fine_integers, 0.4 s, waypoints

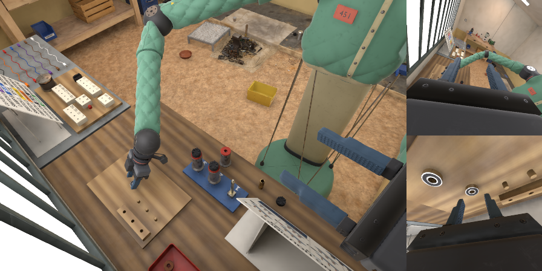R 879 -419 50, 46 -21 -86, 42 91 0, 46. L 839 93 637, -18 -98 -10, -95 15 26, 60. Base. Camera 1029 100 888, -45 -41 -79, -62 78 -5
87906,-41894,4985,5716,25600,-1514,4610,83880,9288,63720,12804,-11780,8376,5984,0,0,0

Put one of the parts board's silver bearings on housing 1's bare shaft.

87957,-42000,2988,5712,25591,-1521,4610,83917,9283,63705,12805,-11780,8374,5983,-1,-2,-3
